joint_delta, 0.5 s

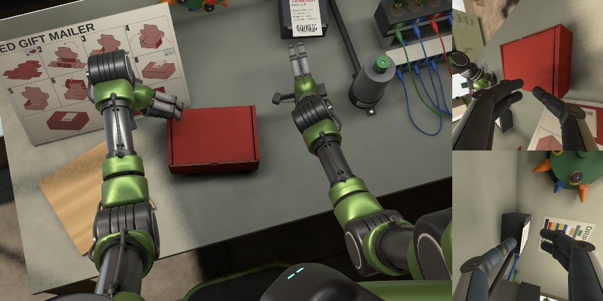R joints 0 4 66 -24 -33 17, 661 -266 898, 97 -13 -18, 21 19 96, 38, tips 0 -27 145, 12 28 146, -12 28 146. L joints -5 25 63 4 -89 -108, 575 75 946, -27 -64 -72, 28 66 -70, 14, tips 0 16 145, 12 -15 146, -12 -15 146. Torso joints 787. Base. Camera 88 78 2168, 29 -8 -95, -27 -96 0

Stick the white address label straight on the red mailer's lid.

R523583381536496628494t500502501i500497501m500495501 L500498504500498500501t500499500i500500500m500500500 B500500500
